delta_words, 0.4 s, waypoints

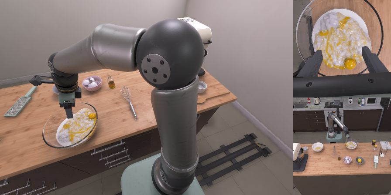R -341 419 298, -32 94 -12, -34 0 94, 76. Base. Camera 612, 0 76 65, 100 0 0

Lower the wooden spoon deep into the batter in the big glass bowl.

R right 29 down 1 away 10 tipright 1 B500500500
